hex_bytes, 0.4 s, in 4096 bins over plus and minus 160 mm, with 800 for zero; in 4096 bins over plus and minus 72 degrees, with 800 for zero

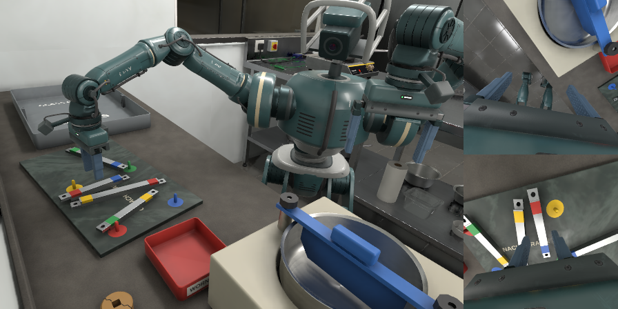R -323 425 681, -1 100 0, -73 0 68, 44. L 293 235 505, 0 100 0, -98 0 20, 110. Base. Camera 498, 3 46 89, 100 -7 0

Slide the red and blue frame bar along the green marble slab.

80D81A8687FC7FA8229AB800800800800800800000800800800
